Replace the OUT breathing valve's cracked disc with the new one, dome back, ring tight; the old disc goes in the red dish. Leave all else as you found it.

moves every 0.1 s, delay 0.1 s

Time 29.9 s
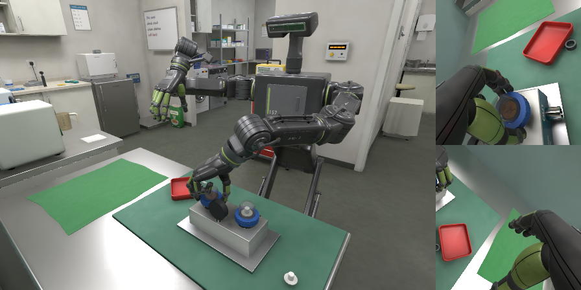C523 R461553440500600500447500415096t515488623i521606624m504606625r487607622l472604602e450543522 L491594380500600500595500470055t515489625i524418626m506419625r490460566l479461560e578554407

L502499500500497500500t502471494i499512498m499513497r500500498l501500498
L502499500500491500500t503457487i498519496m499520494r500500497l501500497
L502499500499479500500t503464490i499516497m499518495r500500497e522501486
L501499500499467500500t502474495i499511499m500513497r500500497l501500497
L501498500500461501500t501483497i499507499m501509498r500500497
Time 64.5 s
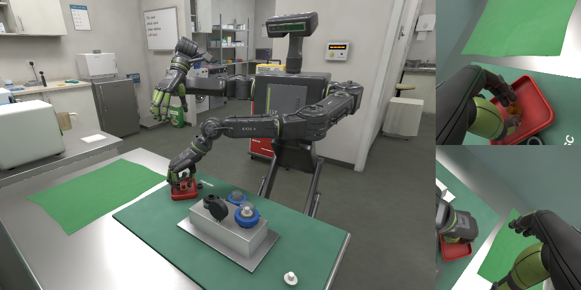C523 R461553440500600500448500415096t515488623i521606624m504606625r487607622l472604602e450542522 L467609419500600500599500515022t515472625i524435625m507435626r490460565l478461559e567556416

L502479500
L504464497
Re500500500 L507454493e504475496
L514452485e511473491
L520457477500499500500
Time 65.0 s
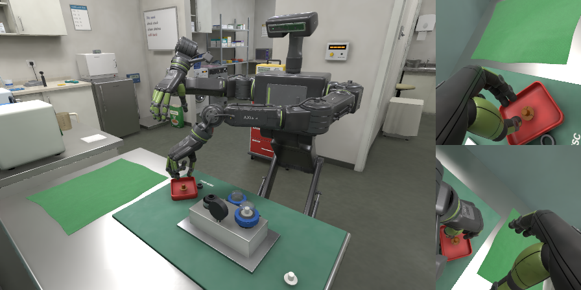C523 R461553440500600500448500415096t515488623i521606624m504606625r487607622l472604602e450542522 L468593416500600500599500515022t515472625i524435625m507435626r490460566l478461559e570546413

L526467468500497500500
L530478463500497500500
L533487459500497500500
L535493458500497500500
L535498458500497500500e529500485
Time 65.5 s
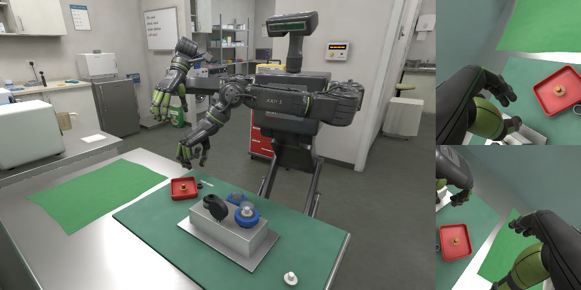C523 R461553440500600500448500415096t515488623i521606624m504606625r487607622l472604602e450542523 L481580399500600500598500519022t515472625i524435625m507435626r490460566l478461559e581542405

L534499458500497500500
L534499457500497500500
L534498458500497500500
L535499458500497499500
L535499457500497499500
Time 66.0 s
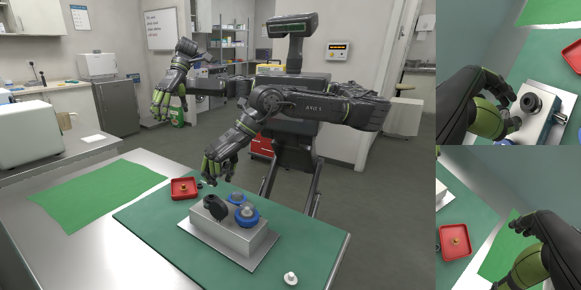C523 R461553440500600500448500415096t515488623i521606624m504606625r487607622l472604602e450542522 L499580376500600500597501525022t515472625i524435625m507435626r490460566l478461559e596544398

L534499457500497500500e515500495
L534499458500497500500
L534499458500497500500
L534503458500497500500
L533509460500497500500
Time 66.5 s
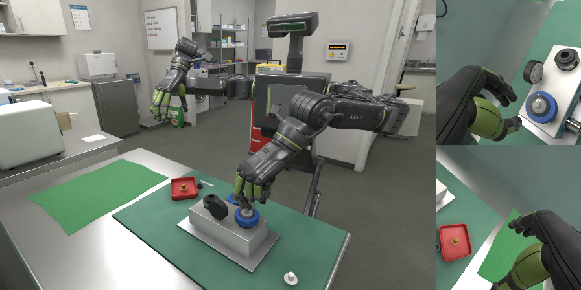C523 R461553440500600500448500415096t515488623i521606624m504606625r487607622l472604602e450542523 L517580352500600500595500530022t515472625i524435625m507435626r490460566l478461559e605545395

L530518463500497500500
L524530471
L516538481499499500500
L508534491
L503523498
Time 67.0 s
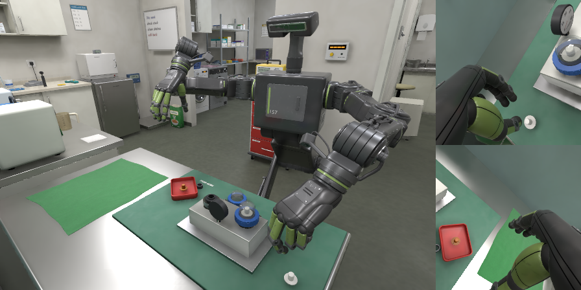C523 R462553440500600500447500415096t515488623i521606624m504606625r487607622l472604602e450542523 L531593335500600500594500534022t515472625i524435625m507435626r490460566l478461559e606551395

L501511501
hold
hold
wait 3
L500498502
hold
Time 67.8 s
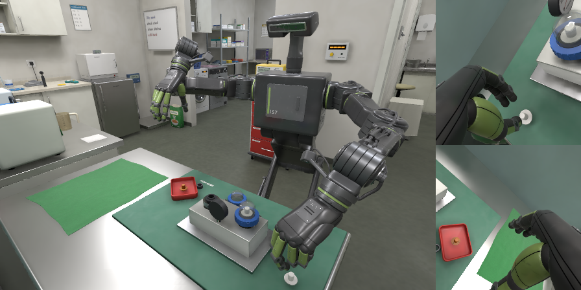C523 R462553440500600500448500415096t515488623i521606624m504606625r487607622l472604602e450542523 L532599334500600500594500534022t515472625i524435625m507435626r490460566l478461559e606555395

hold
hold
L503506501
L504513500501500501500
L504516500
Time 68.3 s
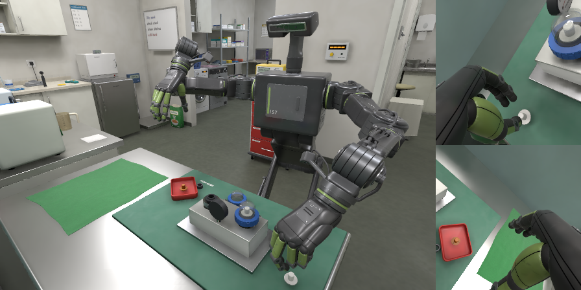C523 R462553440500600500448500415096t515488623i521606624m504606625r487607622l472604602e450542523 L532602334500600500594500534022t515472625i524435625m507435626r490460566l478461559e606556395

L502515500
L502515501
L501513501
L501507501
hold
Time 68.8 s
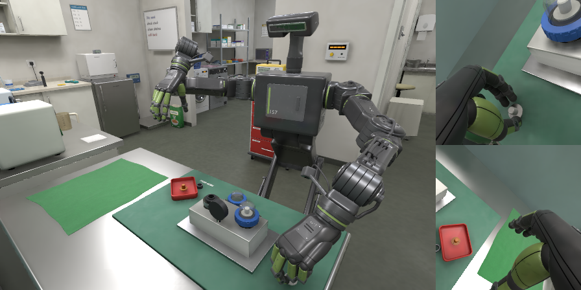C523 R462553440500600500448500415096t515488623i521606624m504606625r487607622l472604602e450542523 L532610334500600501594500534022t515472625i524435625m507435626r490460566l478461559e606560396

L501499501
Lt500494499i500504500m500506499
hold
Lt500494500i500505500m500506500
Li500505500m500505500
Lt500497500i500505500m500505500
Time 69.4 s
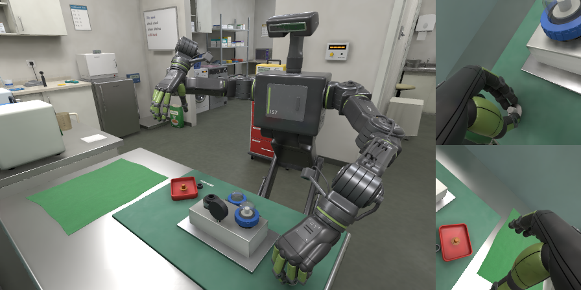C523 R462553440500600500448500415096t515488623i521606624m504606625r487607622l472604602e450542523 L532610334499600501594500534011t515466624i524440625m507441625r490460566l478461559e606560396

Lt499495500i500505500m500505500
Lt499500500i500505500m499500500
Li500505500
Lt500496499i500501500m500503499
Lt501491498i499501499m500506498r500500498l501500499
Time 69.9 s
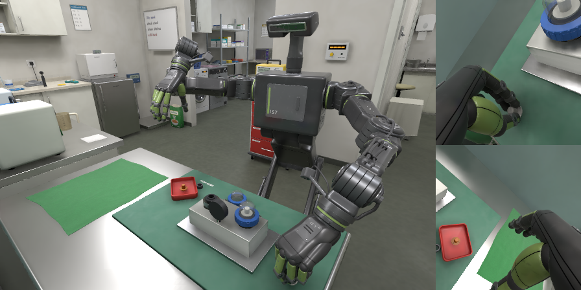C523 R462553440500600500448500415096t515488623i521606624m504606625r487607622l472604602e450542523 L532610334499600500594500534006t515466625i524447626m506443626r490460566l478461559e606560396

Lt500493498m500505498r500500497l501500498
Ll501500497
Li500502499r500500497
Lr500499498l500499498
Lm500504499r500499498
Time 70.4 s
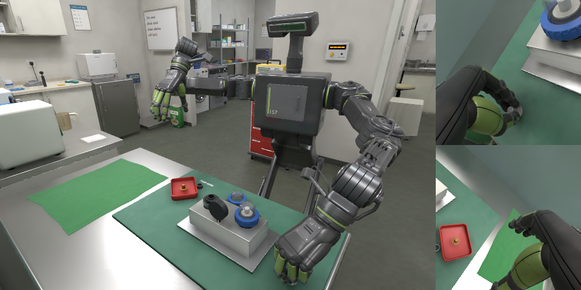C523 R462553440500600500448500415096t515488623i521606624m504606625r487607622l472604602e450542523 L532610334499600501594500534004t516464625i523446625m506444626r490460562l479461556e606560396

L501495502
L501490502
L501480501
L501468500
L501458501
